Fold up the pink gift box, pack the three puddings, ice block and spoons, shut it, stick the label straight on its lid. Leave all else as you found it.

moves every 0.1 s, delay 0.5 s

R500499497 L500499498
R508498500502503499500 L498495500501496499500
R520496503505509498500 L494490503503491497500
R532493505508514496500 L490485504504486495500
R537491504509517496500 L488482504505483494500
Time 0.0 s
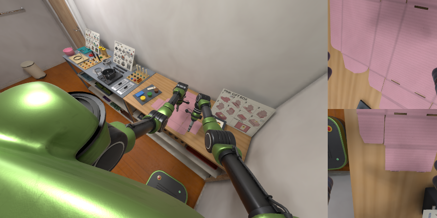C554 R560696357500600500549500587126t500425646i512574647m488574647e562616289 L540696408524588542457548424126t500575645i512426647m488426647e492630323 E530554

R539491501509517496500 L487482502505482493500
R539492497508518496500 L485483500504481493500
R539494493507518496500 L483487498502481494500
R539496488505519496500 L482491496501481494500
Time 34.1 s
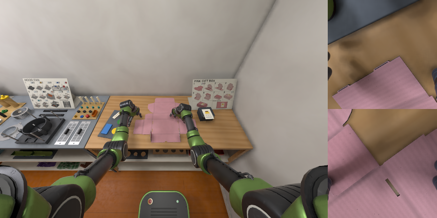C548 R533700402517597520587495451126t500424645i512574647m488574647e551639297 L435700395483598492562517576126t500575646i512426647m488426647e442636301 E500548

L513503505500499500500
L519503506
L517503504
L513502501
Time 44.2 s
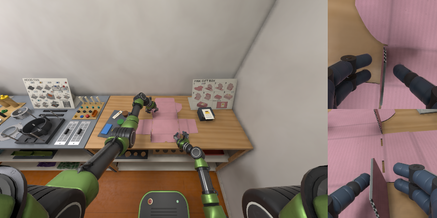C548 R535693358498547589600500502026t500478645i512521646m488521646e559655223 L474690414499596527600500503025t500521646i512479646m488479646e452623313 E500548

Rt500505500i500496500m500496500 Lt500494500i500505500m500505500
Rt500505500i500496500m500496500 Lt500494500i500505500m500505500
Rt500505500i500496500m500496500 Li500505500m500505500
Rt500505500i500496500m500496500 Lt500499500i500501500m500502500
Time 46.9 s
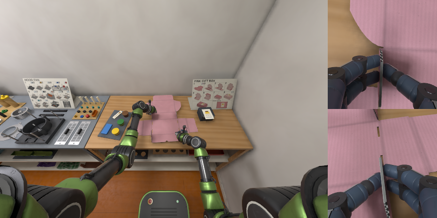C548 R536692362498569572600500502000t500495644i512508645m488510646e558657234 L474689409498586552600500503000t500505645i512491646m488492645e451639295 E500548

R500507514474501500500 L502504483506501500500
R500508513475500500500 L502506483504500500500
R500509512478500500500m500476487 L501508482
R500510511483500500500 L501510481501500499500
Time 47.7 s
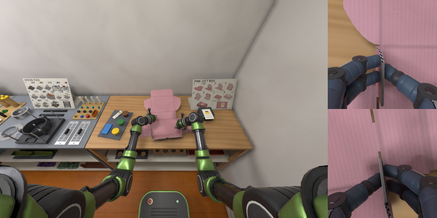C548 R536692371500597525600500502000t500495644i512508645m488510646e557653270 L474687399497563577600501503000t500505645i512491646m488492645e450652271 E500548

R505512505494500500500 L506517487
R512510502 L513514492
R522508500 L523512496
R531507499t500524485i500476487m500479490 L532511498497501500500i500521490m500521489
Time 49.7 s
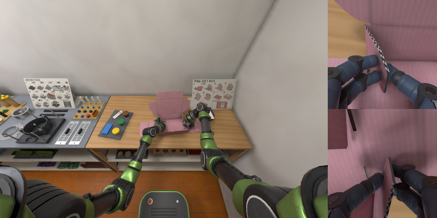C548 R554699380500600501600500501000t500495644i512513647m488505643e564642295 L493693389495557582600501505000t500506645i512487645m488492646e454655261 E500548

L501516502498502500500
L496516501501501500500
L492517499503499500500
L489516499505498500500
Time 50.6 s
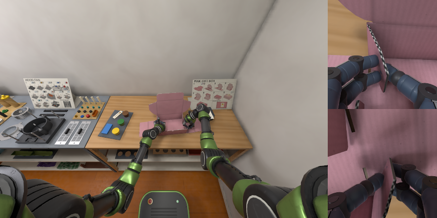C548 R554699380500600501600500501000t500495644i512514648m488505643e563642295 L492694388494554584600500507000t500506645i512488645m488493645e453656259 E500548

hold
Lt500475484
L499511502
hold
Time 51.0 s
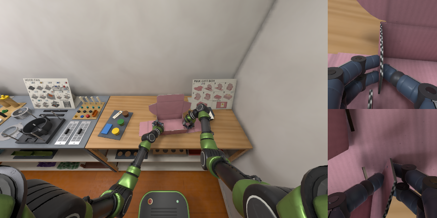C548 R554699380500600501600500501000t500495644i512514648m488504643e563642294 L488695387490547588599500511000t500504643i512490645m488491645e452656255 E500548

hold
hold
R502510499t500514493i500485495m500492497
R502508499t500499500i500499500m500499500
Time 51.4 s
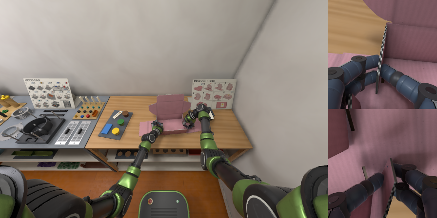C548 R553699380499600501600501501000t500495644i512514648m488504643e563642294 L486695387487547587599502513000t500503643i512490646m488490646e451656255 E500548

R502507499t500499500i500501500m500501500
R500503499t500498500i500503500m500503500
R497490501502498500500t500498499i500503499m500504500
R493475501504496500500t500491500i500506499m500510501
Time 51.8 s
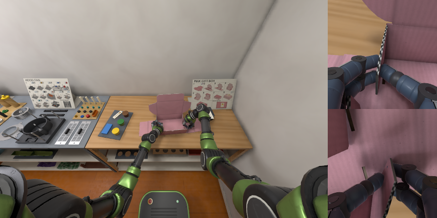C548 R554699380499600501600501501000t500495644i512514648m488504643e563642294 L486695387487546588599503513000t500503643i512490646m488490646e451656255 E500548

R490464501505495500500t500480500i500514498m500519502
R489459501506496500500t500474501i500519499m500526503
R494459501505500499500t500473501i500523499m500530502
R500461499504504497500t500474501i500525500m500530501
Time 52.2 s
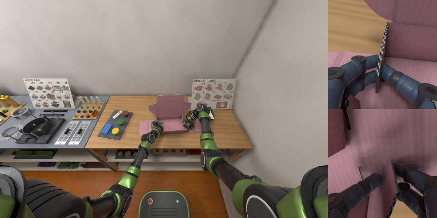C548 R554700379500600501600500502004t500491644i512518648m488506643e563642293 L486696387488548587599502513000t500503643i512490646m488490646e451656254 E500548

R510469497502511496500t500473500i500526500m500529500
R519479495500517494500t500474500i500527500m500529500
R525487494499522494500t500477499i500522499m500523499
R527490493498523493500i500513499
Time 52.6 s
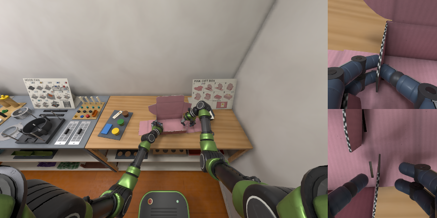C548 R551688379500600507600500506044t500469645i512533647m488528646e562643291 L486696387488547587599501513000t500503643i512490646m488490646e451656254 E500548

R528491493498524493500
R528491493498523493500t500498500
R530492493498523493500
R533493494497523493500
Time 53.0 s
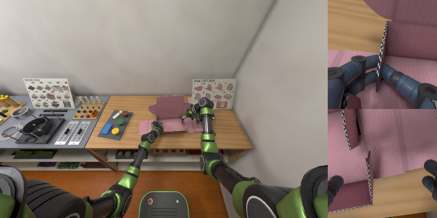C548 R555678378506599509600495493113t500436646i512566647m488565648e562644290 L486696387489547587599501513000t500503643i512490646m488490646e451656254 E500548

R541496496498520492500
R550500499498516492500
R557506502498510493500
R560510504498505494500
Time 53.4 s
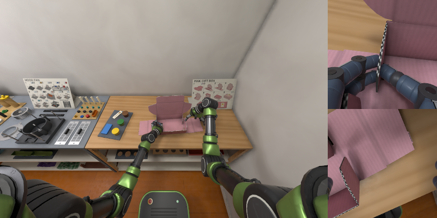C548 R565675376515599504593487466126t500425645i512574646m488574646e563646287 L486696387489547587599501512000t500503643i512490646m488490646e451656254 E500548

R560513506498501495500
R557516506499499495500
R545523505499499496500
R531530503500500497500
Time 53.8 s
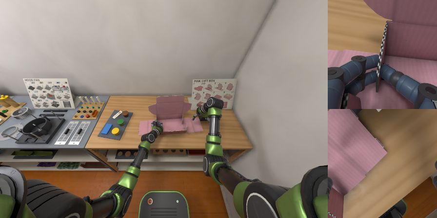C548 R580674375523597497582479447126t500425645i512574647m488574646e565645287 L486696387489547587599501512000t500503643i512490646m488490646e451656254 E500548

R516534502500500498500
R507532501
R501523500
hold
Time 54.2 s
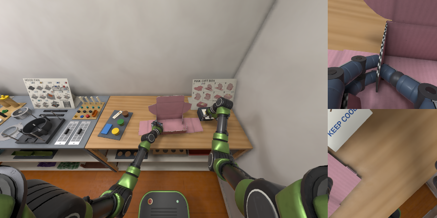C548 R600679376529596494579473446126t500425645i512574646m488574646e572643290 L486696387489547587599501512000t500503643i512490646m488490646e451656254 E500548

hold
hold
hold
hold
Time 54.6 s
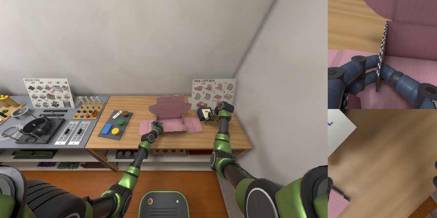C548 R606690377530595494579471446126t500425645i512574647m488574646e574642291 L486696387489547587599501512000t500503643i512490646m488490646e451656254 E500548

hold
R498500501
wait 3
R497506499500501500500
R496513497
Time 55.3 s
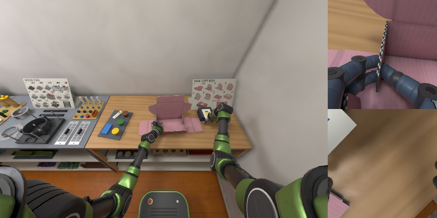C548 R606691377531595494579471446126t500425645i512574647m488574646e574642290 L486696387489547587599501512000t500503643i512490646m488490646e451656254 E500548

R494518495500502500500
R494518495500502499500
R492512497
R490506498
R489502499
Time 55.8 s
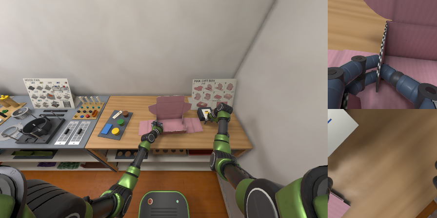C548 R606692377531595494579471446126t500425645i512574647m488574646e574642290 L486696387489547587599501512000t500503643i512490646m488490646e451656254 E500548

R490501499
R492501499
R493501499
R494499498t500496499
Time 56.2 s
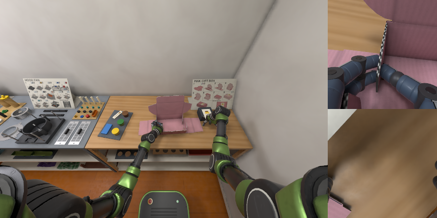C548 R604698376531595493577471444126t500425645i512574647m488574646e573644288 L486696387489547587599501512000t500503643i512490646m488490646e451656254 E500548

R495496498
R496493499499499501500t500494498
R497490499500499503500t500493497
R497489499501499504500t500492496
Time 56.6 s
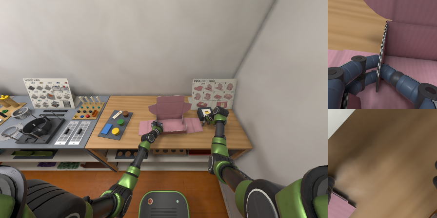C548 R601698376531595494577471443126t500428646i512574647m488574646e572644287 L486696387489547587599501512000t500503643i512490646m488490646e451656254 E500548

R497488499502499506500t500491496
R496488499502499507500t500491496
R495487499502500509500t500491496
R494487498503500510500t500491496
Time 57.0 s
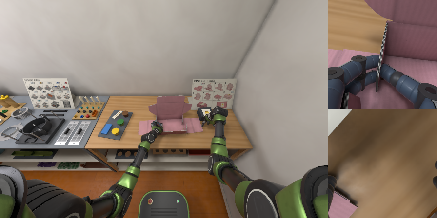C548 R601697375531595493577471443126t500429647i512574647m488574646e571645287 L486696387489547588599501512000t500503643i512490646m488490646e451656254 E500548

R494486498503499512500t500490496
R494486501505495512500t500490496
R494486503507491512500
R494488505508490510500t500495497
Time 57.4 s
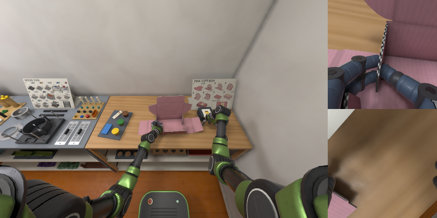C548 R600693375526596495578476442126t500428647i512574647m488574646e572645287 L486696387489547588599501512000t500503643i512490646m488490646e451656254 E500548

R495490505508490508500t500497498
R495493505508490507500t500499498
R495494505508490506500t500500499
R494495505508491506500t500501500
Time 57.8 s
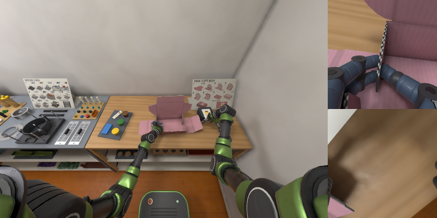C548 R599689375514599499581488442126t500422645i512574647m488574646e574645286 L486696387489547588599501512000t500503643i512490646m488490646e451656254 E500548

R494496504508491506500t500501500
R493496504508492506500t500501501
R492497505509491506500t500501501
R491498506509491506500t500501501
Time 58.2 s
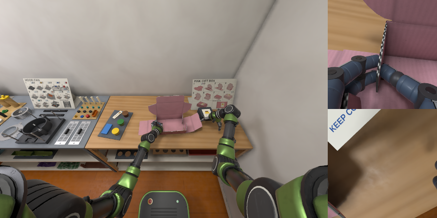C548 R598686377503600509587501451126t500420643i512574647m488574646e577644285 L486696387489547588599501512000t500503643i512490646m488490646e451656254 E500548

R490500506510490506500
R489500506510490505500
R487501507510490505500
R481503508512489505500
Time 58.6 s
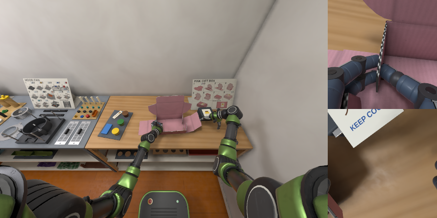C548 R596684378495598518591512461126t500423644i512574647m488574646e578645284 L486696387489547588599501512000t500503643i512490646m488490646e451656254 E500548

R476505508514489505500
R480504505512492504500
R488503502
hold
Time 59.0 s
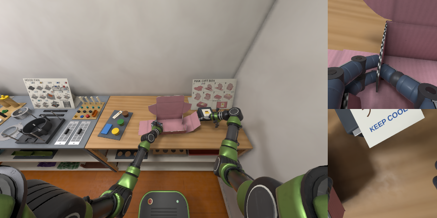C548 R593684381486595528594522473126t500425645i512574647m488574646e578645284 L486696387489547588599501512000t500503643i512490646m488490646e451656254 E500548

hold
hold
hold
R484500499506503499500t500504500i500495500m500495500
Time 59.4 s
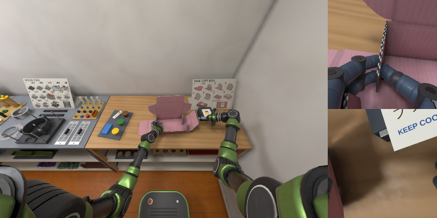C548 R586685383477589539595530488126t500425646i512574647m488574646e577646282 L486696387489547588599501512000t500503643i512490646m488490646e451656254 E500548

R470501499513506498500t500505500m500494500
R461501500516507496500t500504500i500495500m500495500
R460499503516505494500t500503499i500496500m500495500
R462497508515502492500t500503499i500495500m500495500
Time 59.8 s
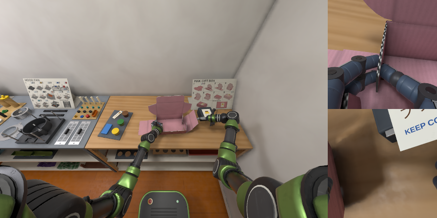C548 R585686384475588541594531490126t500425646i512574647m488574646e577646282 L486696387489547588599501512000t500503643i512490646m488490646e451656254 E500548

R464496511514500490500t500503499i500496500m500495500
R466492514513496489500t500504500i500496500m500495500
R467488516512493488500t500504500i500496500m500495500
R468487517512492488500t500504500i500496500m500495500
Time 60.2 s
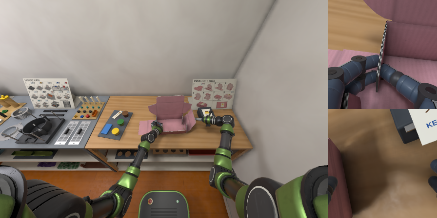C548 R577686384481583553595530488119t500432646i512568647m488567647e572650274 L486696387489547588599501512000t500503643i512490646m488490646e451656254 E500548

R469490516511492488500t500502499i500496500m500495500
R470495514511493488500t500501499i500496500m500495500
R471499512510493488500t500501499i500496500m500495500
R472503509509495489500t500502499i500496500m500495500
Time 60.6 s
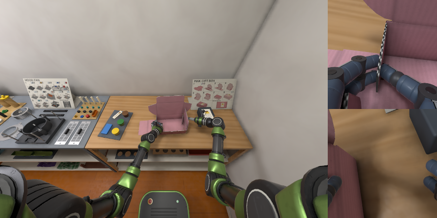C548 R565684388489575565598520493106t500438646i512563647m488561647e565653268 L486696387489547588599501512000t500503643i512490646m488490646e451656254 E500548

R476505508507497490500t500504499i500496500m500495500
R479509507505499491500t500505500i500496500m500495500
R482511507504500491500t500505500i500496500m500495500
R486514506503500491500t500504501i500496500m500495500
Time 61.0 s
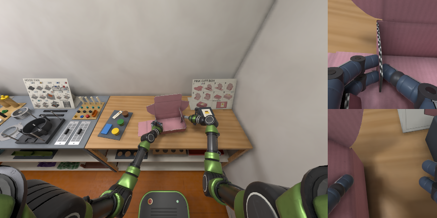C548 R556680394493567574600507503084t500455646i512558647m488555647e562653269 L486696387489547588599501512000t500504643i512489646m488491646e451656254 E500548

R488515505503500491500t500504501i500495500m500495500
R491517504502500492500t500503501i500495500m500495500
R493520504500500492500t500502502i500495500m500495500
R494523503498500493500t500500502i500495500m500495500
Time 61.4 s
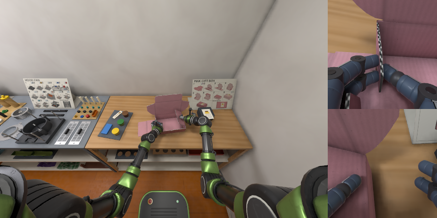C548 R549681397497561579600495507069t500466645i512553647m488549646e560654268 L486696387488547588599501513000t500504643i512489646m488491646e451656255 E500548

R496527502496501492500t500499503i500495500m500495500
R497531501495501493500t500498503i500495500m500495500
R499535500493501494500t500497504i500495500m500495500
R499539500491502495500t500494505i500495500m500495500
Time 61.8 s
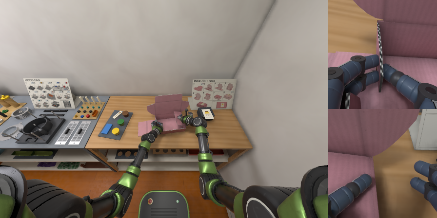C548 R545682399502556583599486506049t500479643i512548647m488543646e559654268 L486696388488547588599501513000t500504643i512489646m488491646e451656256 E500548

R500542498488502496500t500492507i500495500m500495500
R502546498486503496500t500490508i500495500m500495500
R505550497485503498500t500489509i500495500m500495500
R502504504500500500500t500474511i500487500m500492500 L502503504499500500500
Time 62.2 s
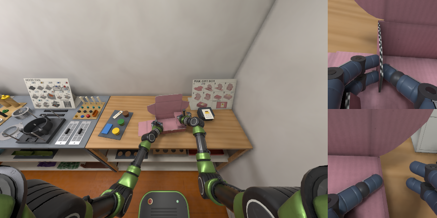C548 R543684400506555583598480506029t500494639i512542647m488538646e558654270 L486696388488547588599501514000t500504643i512490646m488491646e452656257 E500548

Rt500463513m500493500
R505503503502499502500t500456513
Rt500454509 L502503502501502500500
R499510501498500501500t500457506
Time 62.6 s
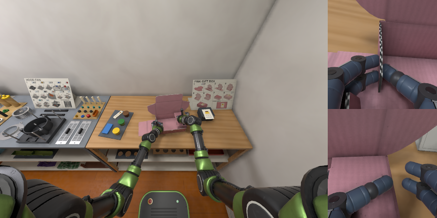C548 R541685402510559580597475506012t500505635i512537647m488532647e558653273 L487696389487547587599501514000t500504643i512490646m488491646e453656258 E500548

Rt500459505
Rt500469502
Rt500490500
Rt500502501
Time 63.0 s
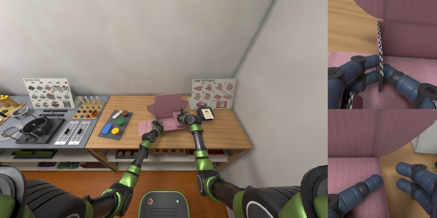C548 R541683401510558581597475506019t500489641i512525647m488525647e556653271 L486696388486547587599502516000t500504643i512489646m488491646e451656256 E500548

Rt500510501
Rt500515501
Rt500517500
Rt500518499
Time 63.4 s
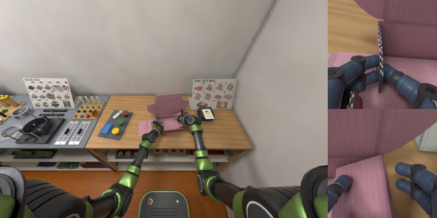C548 R541685401509559580597476506060t500448646i512524647m488524647e557653271 L486696388486547587599501515000t500504643i512490646m488491646e452656255 E500548

Rt500517498
Rt500515498
Rt500512498
Rt500509498
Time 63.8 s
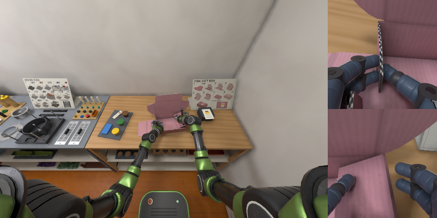C548 R541686400509559580597476506051t500456647i512524647m488524647e557653271 L486696388486547587599501515000t500504644i512490646m488491646e452656255 E500548

hold
hold
hold
Rt500503500
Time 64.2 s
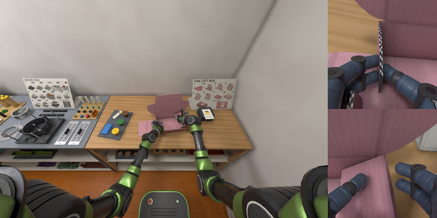C548 R541686400509559580597476506034t500473646i512524647m488524647e557653271 L486696388486547587599501515000t500504643i512490646m488491646e452656255 E500548

Rt500502500
Rt500501500
Rt500498500i500502500m500502500
R500501500498499503500t500496500i500504500m500504500 L501505499
R499502500495498507500t500495500m500503500
R498502500492496512500t500494500i500502500 L500506499
R497503500491496515500t500495500 L500507500
R498502500492496514500 L500508500
R497502500493497512500
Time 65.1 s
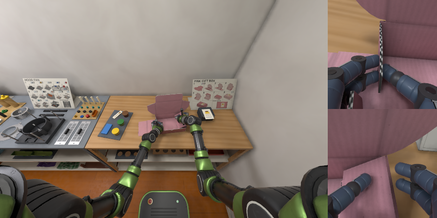C548 R541686400509559580597476506031t500477645i512525647m488525647e557653271 L486696388486547587599501515000t500504643i512490646m488491646e452656255 E500548

L500508500
R499500501497498504500t500499501
R499500500499499501500
Rt500500501
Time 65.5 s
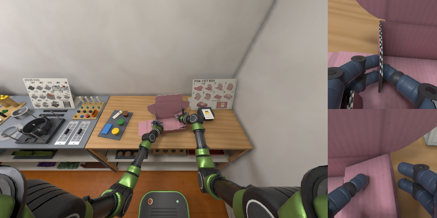C548 R540686400500565576599488511039t500471645i512528647m488528647e558652274 L486696388486547587599501515000t500504643i512490646m488491646e452656255 E500548

hold
hold
R499502501500500501500t500501500
R499504502499500502500
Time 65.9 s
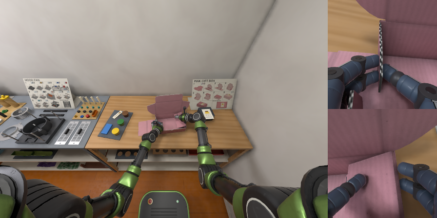C548 R539687401490569571599499514041t500470645i512528647m488528647e559650277 L486696388486547587599501515000t500504643i512490646m488491646e452656255 E500548

R499506502498500503500
R499507502497500502500
R499508502497500501500t500501500
R498508503497500500500m500498500
R498508503
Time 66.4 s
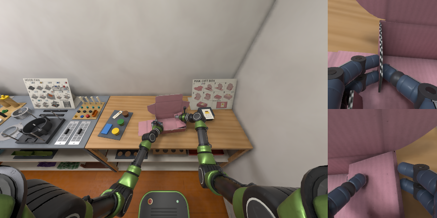C548 R539687401489570571599500514041t500470646i512528647m488529647e559650278 L486696388486547587599501515000t500504643i512490646m488491646e452656256 E500548

R498509503498500498500
R499509502t500501499
R499509502498500497500i500498499
R499510502498500497500
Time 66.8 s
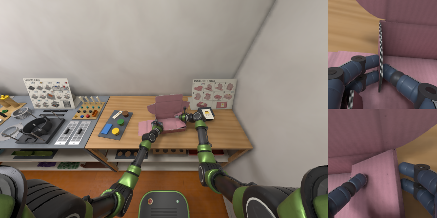C548 R539689401488571569599503514041t500470646i512529647m488529647e559650279 L486696388486547587599501515000t500504643i512490646m488491646e452656256 E500548

R499511502498500497500
R499511502498500497500t500499501i500499500
R499512502498500496500t500503500i500497500m500496499
R499513502497500495500t500505500i500496500m500495499
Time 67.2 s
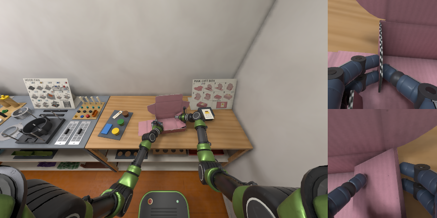C548 R539691402488572568599502514041t500471645i512529647m488529647e559649281 L486696388486547587599501515000t500504643i512490646m488491646e452656256 E500548

R500501501500500500500t500506499 L500501501500500500500
hold
L500501501
Rt500506499i500495499m500495499
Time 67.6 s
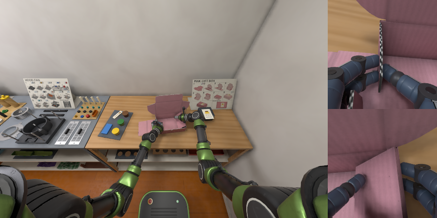C548 R539692403490574567599500515042t500469645i512529646m488529647e559648282 L486696389486547587599501515000t500504643i512490646m488491646e452656256 E500548

Rt500507499m500494499
hold
Rt500509498i500493498m500493498
L500501499
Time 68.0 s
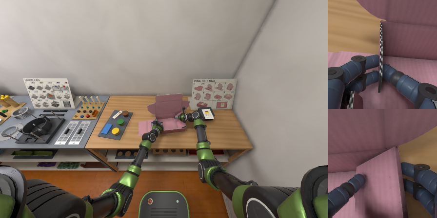C548 R539692403490574567599501515042t500470645i512529647m488528647e559648282 L486696388486547587599502516000t500504643i512490646m488491646e452656255 E500548

L499500500502501499500
Rt500508499i500494499 L498498500503501499500
Rm500494499 L497497501504502499500
R499502499
R499504499499500499500
